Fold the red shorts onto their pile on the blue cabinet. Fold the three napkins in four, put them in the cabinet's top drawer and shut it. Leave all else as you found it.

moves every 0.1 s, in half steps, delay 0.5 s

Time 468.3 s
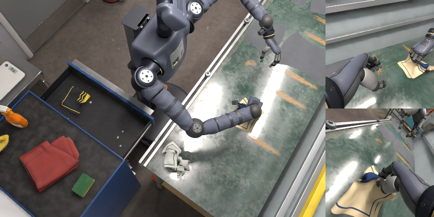C568 R612874405499600499545501590000t515545622i521559625m505559625r487553622l472555610e530820358 L638848463476586455421509560041t515481625i521426626m504425626r487424622l473422609e585798565

hold
hold
hold
hold
hold
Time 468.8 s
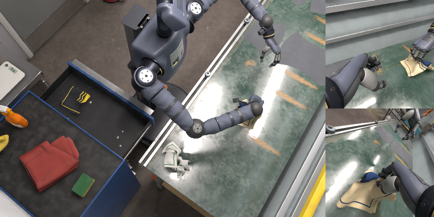C568 R612869405499600499545501589000t515545622i521559625m505559625r487553622l472555610e530817356 L638848463476586455421509560041t515481625i521426626m504425626r487424622l473422609e585798565

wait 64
R500490500 L500498500501500498500
R500476500 L498498499503498497500
R498462499 L497496501505498498500
R497454501500502500500 L497494503506496496500
R496448501 L495490502508496494500
R496444499500502500500 L495490502508496494500
R494442500e498470489 L495488502508496494500
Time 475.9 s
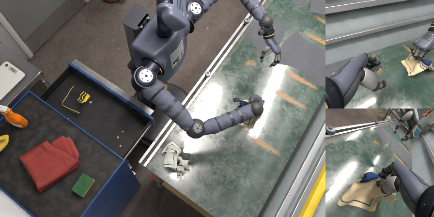C568 R612867405499600499545501589000t515545622i521559625m505559625r487553622l472555610e530816356 L638848463477587456421510560041t515481625i521426626m504425626r487424622l473422609e585798565

R492444499500502500500e495466485 L492488504509496493500
R483446500500504500500 L492486506509496493500
R473448499 L491484507511496493500
R465448498500504500500 L488484509511496493500
R459452496 L487484508508494494500
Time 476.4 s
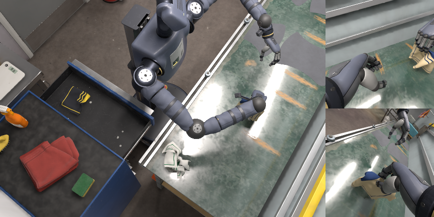C568 R611854405499600499547501588000t515545622i521559625m505559625r487554622l472555610e530811354 L637846464482590461419509558041t515481625i521426626m504425626r487424622l473422609e585797565

R456454497502504501500 L487484508508494494500
R455456497 L489482507511496493500
R455460497500502500500 L494482506511496493500
R455464495500502500500 L494484506508496494500
R453468494499504502500 L494486506508496496500
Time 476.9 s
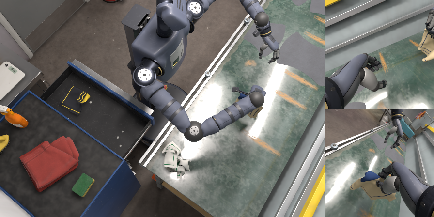C568 R606840405500600499549501587000t515545622i521559625m505559625r487554622l472555610e527803348 L636842466489594468417509556041t515481625i521426626m504425626r487424622l473422609e584796566

R451470493e466478475 L494486506508496496500
R450470493500502500500 L494486504508498496500
R448472492 L496486505508496496500
R446474491502502501500 L497484503508496494500
R446476490499504502500 L497484503508496494500
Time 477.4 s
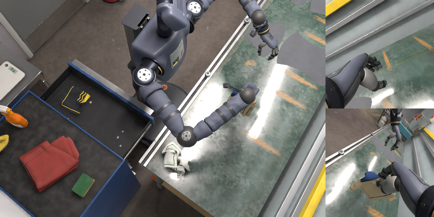C568 R592828404500600500552500586000t515545622i521559625m505559625r487554622l472555610e519799341 L633838468496597477415509552041t515481625i521426626m504425626r487424622l473422609e583795567

R448480490 L497488503506498496500
R451484493 L497490503505498498500
R462488495502502501500 L499492502505498498500
R472492494 L500492500
R486498497
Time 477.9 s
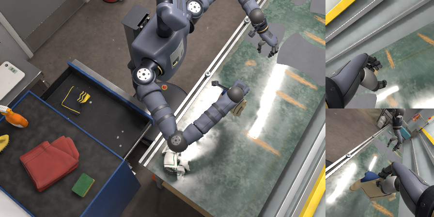C568 R578821402500600500554500584000t515545622i521559625m505559625r487554622l472555610e508795335 L632834470501599484414509550041t515481625i521426626m504425626r487424622l473422609e583794567

R496500499
hold
hold
hold
hold
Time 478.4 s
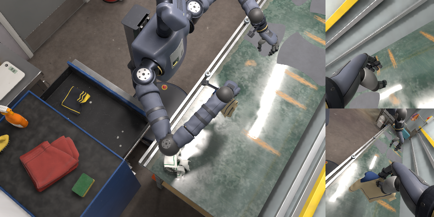C568 R568817400500600500556500583000t515545622i521559625m505559625r487553622l472555610e499794331 L632831471504599488413509549041t515481625i521426626m504425626r487424622l473422609e584794566

hold
hold
hold
hold
hold
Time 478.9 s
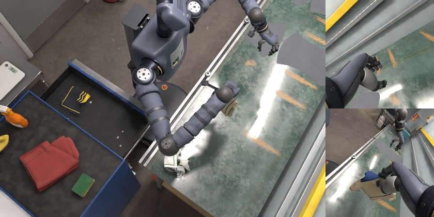C568 R568817400499600500556500583000t515545622i521559625m505559625r487554622l472555610e499794331 L632831471504599488413509549041t515481625i521426626m504425626r487424622l473422609e584794566

hold
hold
hold
hold
hold
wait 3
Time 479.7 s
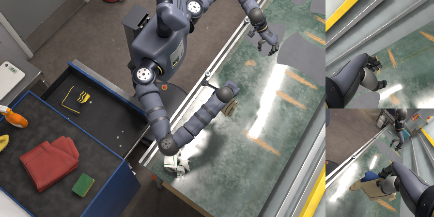C568 R568817400499600500556500583000t515545622i521559625m505559625r487553622l472555610e499794331 L632831471504599488413509549041t515481625i521426626m504425626r487424622l473422609e584794566

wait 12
B500500496
B500500489
B500500482
B500500475
L499500497 B500500469
R498500499 B500500463
B500500457
R498500499 B500500451
L499500497 B500500446
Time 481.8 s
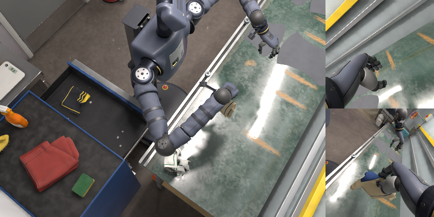C568 R565817397499600500559501581000t515545622i521559625m505559625r487554622l472555610e495794330 L632831465503599487415509552041t515481625i521426626m504425626r487424622l473422609e587794563

B500500441
B500500436
B500500432
R498500499 L498498499 B500500429
B500500425
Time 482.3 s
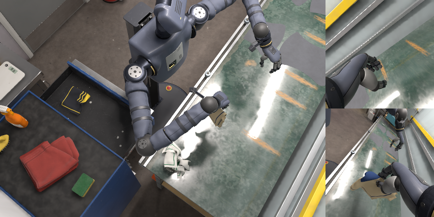C568 R553817385499600500571501571000t515545622i521559625m505559625r487554622l472555610e475794330 L630832442501599487424509565041t515481625i521426626m504425626r487424622l473422609e601794547

B500500422
B500500420
B500500418
B500500416
B500500415
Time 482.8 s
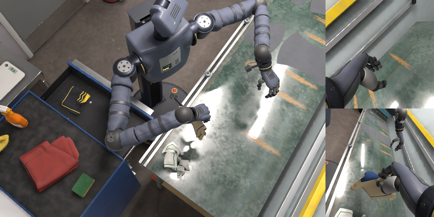C568 R531817371499600500586501551000t515545622i521559625m505559625r487554622l472555610e442794337 L620832406498599487443509582041t515481625i521426626m504425626r487424622l473422609e617794516

B500500415
B500500415
B500500416
B500500417
B500500419
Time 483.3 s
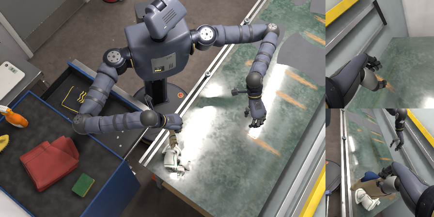C568 R500817361499600500598500522000t515545622i521559625m505559625r487553622l472555610e405794356 L595831368494599489471509595041t515481625i521426626m504425626r487424622l473422609e626794474

B500500421
B500500424
Rm500490496 B500500428
B500500432
B500500436
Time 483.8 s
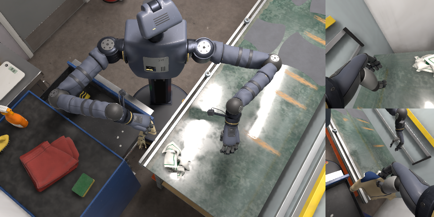C568 R466817362500600501600500490000t515545622i521559625m505559625r487553622l472555610e375794386 L559831338491599491502509600041t515481625i521426626m504425626r487424622l473422609e622794429

B500500441
L502500501 B500500446
B500500451
B500500456
B500500463
